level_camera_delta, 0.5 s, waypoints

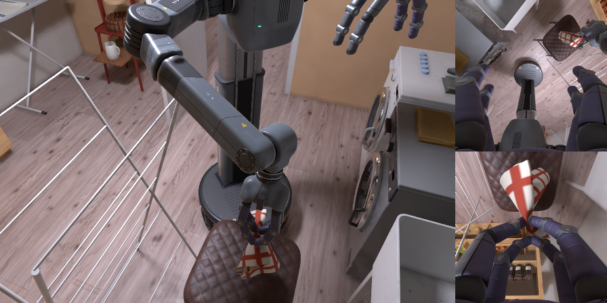R 76 726 424, -9 96 -26, 94 0 -34, 0, tips 22 -13 176, 22 6 176, -22 6 177, -22 -6 177. L 333 318 683, 0 100 0, -91 0 -42, 151, tips 22 88 176, 22 -88 176, -22 -88 176, -22 88 176. Camera 1849, 0 71 71, 100 0 0

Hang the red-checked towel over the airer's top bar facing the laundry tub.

R384341503510500498500t500525488i500465478m500462476r500538476 L500500500
